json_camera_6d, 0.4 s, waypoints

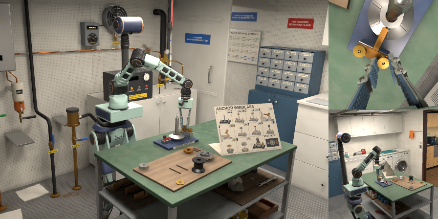R 136 103 2125, -2 96 26, -99 -6 15, 24. Base. Camera 1640, 3 -96 -28
{"arm": {"position": [0.136, 0.103, 2.125], "rotation": [-0.157, 0.256, -0.954, -0.987, -0.060, 0.146], "gripper": 0.024}, "base": [0.000, 0.000, 0.000]}

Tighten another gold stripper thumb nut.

{"arm": {"position": [0.135, 0.104, 2.128], "rotation": [-0.857, 0.115, -0.503, -0.515, -0.244, 0.821], "gripper": 0.000}, "base": [0.000, 0.000, 0.000]}
